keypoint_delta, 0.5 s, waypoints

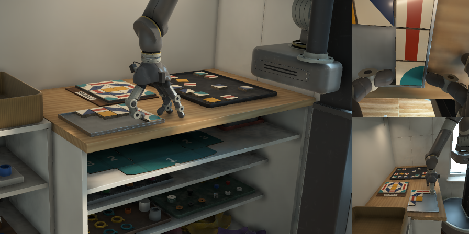R -57 479 1523, 3 100 2, 79 -4 62, 50, tips 0 -39 158, 30 95 176, 0 35 160, -30 98 176. Base. Camera 498, 1 30 95, 100 -4 0

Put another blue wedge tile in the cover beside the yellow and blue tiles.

R515473527504500503497500498t500502500i500528482m500500500r500525484 B500500500
